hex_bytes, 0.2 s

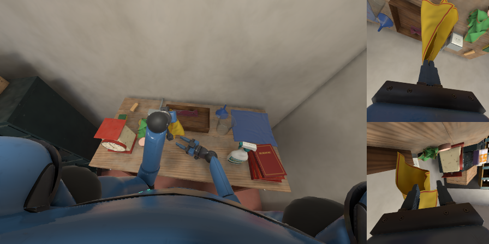R -24 747 348, -84 13 52, -53 0 -85, 44. L -70 516 394, 9 71 70, -99 12 0, 2. Base. Camera 879, 0 83 56, 100 0 0

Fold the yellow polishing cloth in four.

81D7FB85580182E7FE887800800800800800800FFF800800800
